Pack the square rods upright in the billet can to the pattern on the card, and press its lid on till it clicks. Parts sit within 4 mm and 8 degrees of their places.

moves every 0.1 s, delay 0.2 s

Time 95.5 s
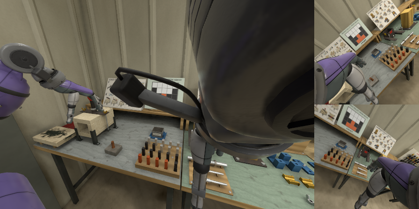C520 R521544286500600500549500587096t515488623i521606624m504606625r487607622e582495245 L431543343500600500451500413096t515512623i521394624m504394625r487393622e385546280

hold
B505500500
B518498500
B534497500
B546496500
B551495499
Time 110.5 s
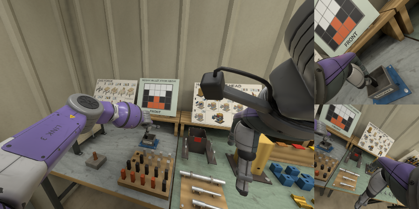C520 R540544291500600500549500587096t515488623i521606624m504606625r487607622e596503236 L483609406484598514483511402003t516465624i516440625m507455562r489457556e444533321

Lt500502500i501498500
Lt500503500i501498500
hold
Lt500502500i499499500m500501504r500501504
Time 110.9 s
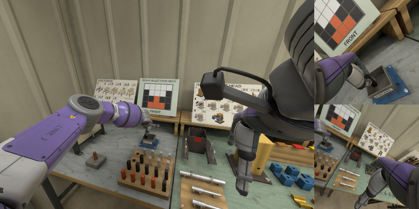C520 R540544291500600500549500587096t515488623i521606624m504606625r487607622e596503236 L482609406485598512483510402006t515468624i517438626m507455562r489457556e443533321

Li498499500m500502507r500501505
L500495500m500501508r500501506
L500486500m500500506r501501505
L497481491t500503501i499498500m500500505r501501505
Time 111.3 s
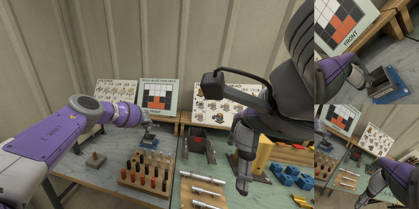C520 R540544291500600500549500587096t515488623i521606624m504606625r487607622e596503236 L482609406485598512483510402008t515470624i516436626m507457567r489458560e443533321

L491482474499501498500m500500502e466486492
L486488459498502497500m500500502r500501502
L483494451497502496500t500501500
L483499446497502496500
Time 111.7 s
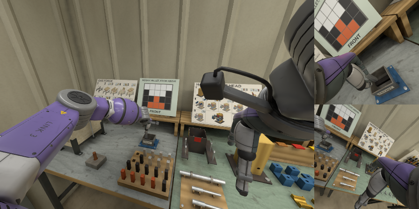C520 R540544291500600500549500587096t515488623i521606624m504606625r487607622e596503236 L480602399487598512482510402012t515472625i515434626m507457573r490459565e431527318

L483501446497501496500
L483501445497501497500
L483501446497502497500
L482501446497502496500
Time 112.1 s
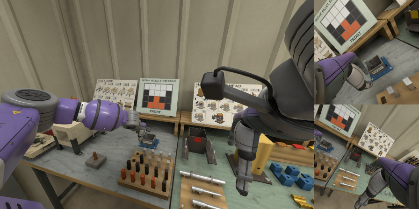C520 R540544291500600500549500587096t515488623i521606624m504606625r487607622e596503236 L473601377493599510480508402013t515473625i515434626m507457574r490460566e411527308

L482501446497501496500
L485506452497501497500
L489512466497502497500
L494517482497502497500
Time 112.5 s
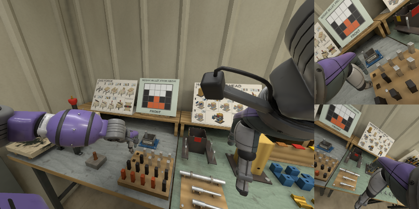C520 R540543291500600500549500587096t515488623i521606624m504606625r487607622e596503236 L467601355498600507479506402013t515473625i515434626m507457574r490460566e395535295

L497519492
L499515498t500494500i500506500
L500510500
Lt500494500i501507500
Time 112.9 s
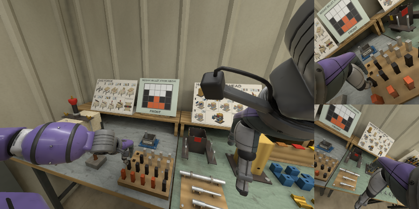C520 R540543291500600500549500587096t515488623i521606624m504606625r487607622e596503236 L464608348501600504477504403013t515473625i515434626m507457574r490460566e392538292

L500502500t500495500i501507500
Lt500500499i501505500
Lt501489496i502511496r500500499
Lt502479492i503520491m500500497r500500497
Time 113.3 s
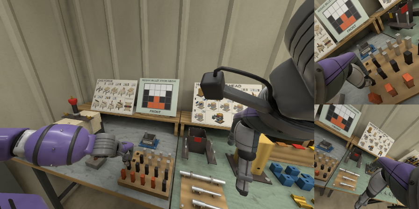C520 R540543291500600500549500587096t515488623i521606624m504606625r487607622e596503236 L465610348501600504477504403004t515467625i516440627m507457574r490460566e393538292

Lt501489497i501509496m500500498r500500499
Lt500501501i500498501m500500501r500500501
Lt500502501m500500502
Lt500503501i500497501
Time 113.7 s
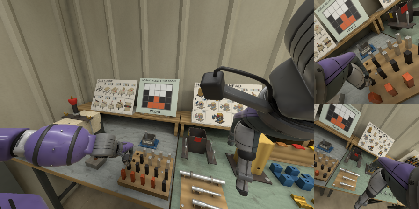C520 R540543291500600500549500587096t515488623i521606624m504606625r487607622e596503236 L465610348501600504477504403004t515468625i516440626m507457573r490460565e393538292

Lt500503500i500498500
Lt500503500i499497500
Lt500506499i499493499
Lt500503499i499494499
Li500497499r500500501
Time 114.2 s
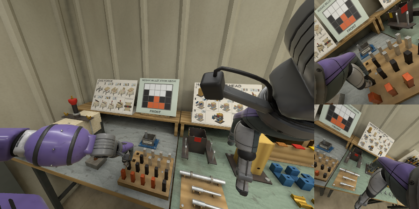C520 R540543291500600500549500587096t515488623i521606624m504606625r487607622e596503236 L465610348501600504477504403011t515472625i515436626m507456574r490460565e393538292

Lt500499500
L500495500m499500501
L500486500
L502480508
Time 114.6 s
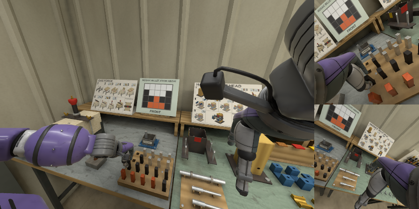C520 R540543291500600500549500587096t515488623i521606624m504606625r487607622e596503236 L464609348501600504477504403013t515473624i515433625m507456574r490460566e392538292

L505479522500499500500
L508485536
L511493545e526481527
L512499549e530484528
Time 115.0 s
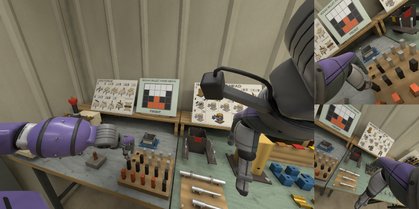C520 R540543291500600500549500587096t515488623i521606624m504606625r487607622e596503236 L466602356501600504478504403013t515473624i515433625m506456575r490460566e396534296

L512500549
L512500549
L512500550501499500500
L512500550
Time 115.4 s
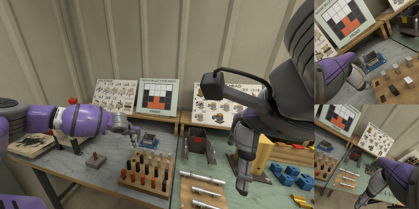C520 R540544291500600500549500587096t515488623i521606624m504606625r487607622e596503236 L471602376501600503478503403013t515473624i515433625m506456575r490460566e409528307

L512500550
L512500551
L511501550
L509504543
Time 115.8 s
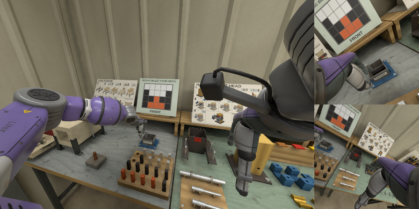C520 R540544291500600500549500587096t515488623i521606624m504606625r487607622e596503236 L476601397501600503478504402013t515473624i515433625m506456575r490460566e427527316

L506509530
L503514517
L500517507501499500500
L499516502t500495500i500505500
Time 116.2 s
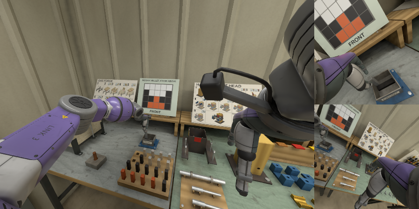C520 R540544291500600500549500587096t515488623i521606624m504606625r487607622e596503236 L479604410501600504478504402013t515473624i515433625m506456575r490460566e441535321

L499510501
L500504500t500495500i500505500
Lt500496500i500505500
Lt500496500i500505500
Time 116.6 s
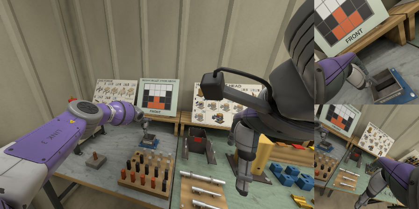C520 R540544291500600500549500587096t515488623i521606624m504606625r487607622e596503236 L479609411501600504479504402006t515468624i515438626m506456575r490460566e442538321

Lt500501500i500506500
L500501500t501490497i502510497m500500499r500500499
Lt502479492i503519491m500500497r500500497
Lt504470487i505525487
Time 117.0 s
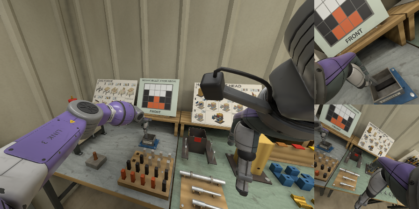C520 R540544291500600500549500587096t515488623i521606624m504606625r487607622e596503236 L479609411501600504479505402004t515468625i516442626m506456574r490460566e442537321

L500501500m500500497r500500497
L500501500i505525488m500500497r500500497
Li505526488m500500497r500500497
Lt503473489m500500497r500500497
hold
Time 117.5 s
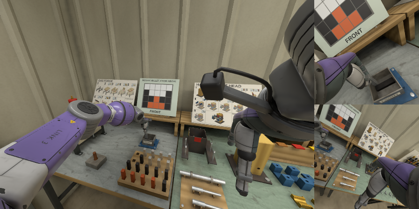C520 R540544291500600500549500587096t515488623i521606624m504606625r487607622e596503236 L479609411501600504479505402001t515465624i516442625m506456570r490460562e442538321

Lm500500497r500499497
L501499499500498500500
L504498498500497501500m500500497r500499498
L514498496
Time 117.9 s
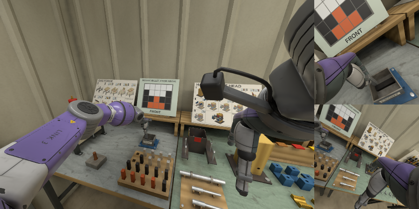C520 R540544291500600500549500587096t515488623i521606624m504606625r487607622e596503236 L479609410501600504480505402002t515465624i516442625m506456567r490459558e442537321

L523498494500499500500m500500497r500499499
L526499493
L526499493
L518499494t504473488m500499499r500499499
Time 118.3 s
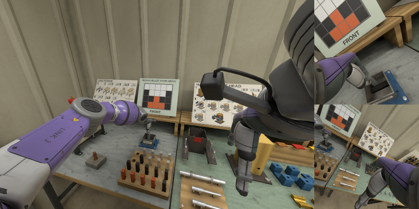C520 R540544291500600500549500587096t515488623i521606624m504606625r487607622e596503236 L487609408501600504482504402002t515465624i516442625m506456564r490458557e446535322

L510499494
L503499493
L500499492
L498500492
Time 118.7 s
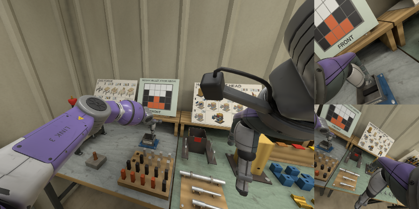C520 R540544291500600500549500587096t515488623i521606624m504606625r487607622e596503236 L492609406501600504482505402002t515465624i516441625m506455563r490457556e448533322

L498500492
L498500493
L498499494
L499499496
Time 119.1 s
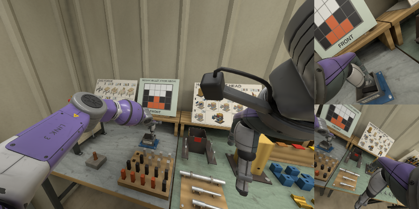C520 R540544291500600500549500587096t515488623i521606624m504606625r487607622e596503236 L492609402501600504482505402002t515465624i516441625m506455563r490457556e445531321

L499499497
L500498499
L500494501
L500489502
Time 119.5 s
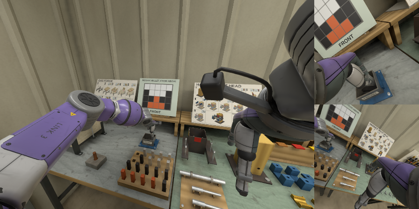C520 R540544291500600500549500587096t515488623i521606624m504606625r487607622e596503236 L491608401501600504482504402002t515465624i516441625m506455563r490457556e444530321

L497486501
L485489498e483497498
L473494496
L469499496
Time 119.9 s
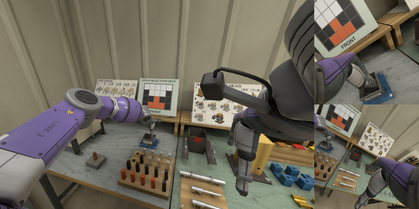C520 R540544291500600500549500587096t515488623i521606624m504606625r487607622e596503236 L489604401501600504482504402002t515465624i516441625m506455563r490457556e441528320

L474501496
L482502498
L490501499
L497500500
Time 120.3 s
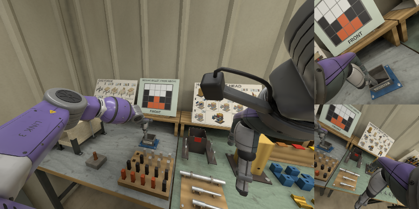C520 R540544291500600500549500587096t515488623i521606624m504606625r487607622e596503236 L478604400501600504482505402002t515465624i516441625m506455563r490457556e432528318

hold
L500500500
hold
Lt505474489
hold
L500499500
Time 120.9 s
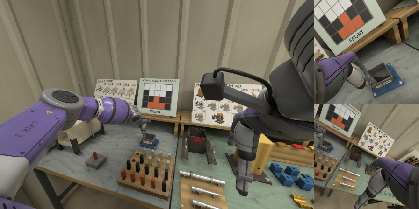C520 R540544291500600500549500587096t515488623i521606624m504606625r487607622e596503236 L477604400501600504482504402002t515465624i516441625m506455563r490457556e431528318

L500498500
hold
hold
hold
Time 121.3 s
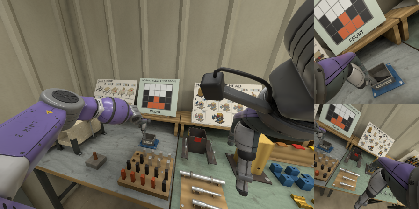C520 R540544291500600500549500587096t515488623i521606624m504606625r487607622e596503236 L477604400501600504482504402002t516465624i516442625m506455563r490457556e431528318

L500501500501501500500
L500502500501502500500
L500505500
L500507500
L500509500
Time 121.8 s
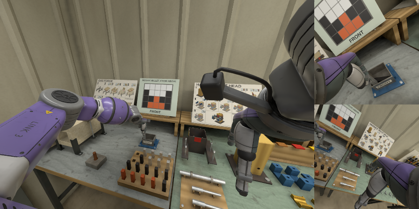C520 R540544291500600500549500587096t515488623i521606624m504606625r487607622e596503236 L477605400501600505481505402002t516465624i516442625m506455563r490457556e431528318

L500508501
L501505503
L502501506
L502500507
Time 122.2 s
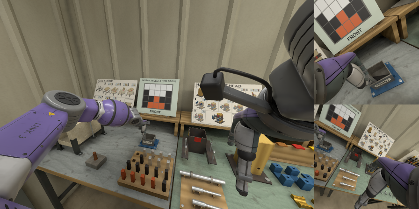C520 R540544291500600500549500587096t515488623i521606624m504606625r487607622e596503236 L477608400501600505481505402002t516465624i516442625m506455563r490457556e432530319

L502499507
L502499506
L502499506
L501500505
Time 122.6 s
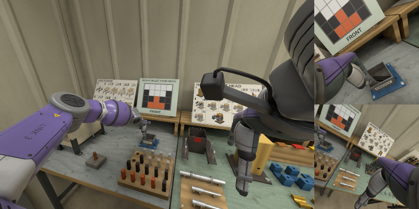C520 R540544291500600500549500587096t515488623i521606624m504606625r487607622e596503236 L478608403501600505480505402002t516465624i516442625m506455563r490457556e435531319

hold
L500497500
L499493498
L499485497
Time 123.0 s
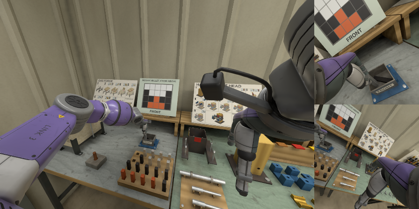C520 R540544291500600500549500587096t515488623i521606624m504606625r487607622e596503236 L478608405501600505480505402002t516465624i516442625m506455563r490457556e436532320

L499477496
L500471496
L500472496
L500481498
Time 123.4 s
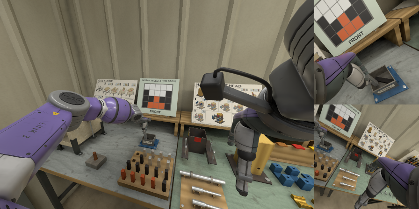C520 R540544291500600500549500587096t515488623i521606624m504606625r487607622e596503236 L478601403501600505480505402002t516465624i516442625m506455563r490457556e433527318

hold
hold
hold
Lt502477491i504524489
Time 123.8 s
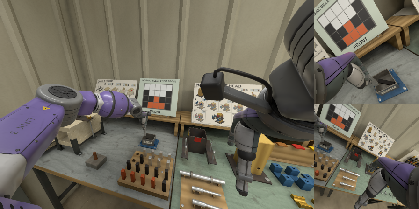C520 R540544291500600500549500587096t515488623i521606624m504606625r487607622e596503236 L478595403501600505481505402002t516465624i516442625m506455563r490457556e432525318

L503499499t502479492i504521491
L515499495t502481493i503520492
L529499491t503483494i500519492
L541500487500500501500t505484495
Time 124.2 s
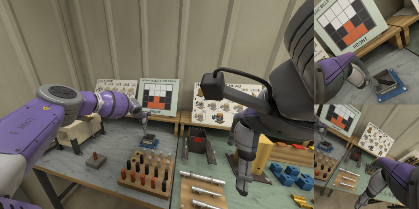C520 R540544291500600500549500587096t515488623i521606624m504606625r487607622e596503236 L479595402501600505481505402002t514465624i521442626m506455563r490457556e433524318

L544500486t506484495i499517493
L545502485e524502505
L543507486500501500500t504484494i502515494e521508504
L530521490
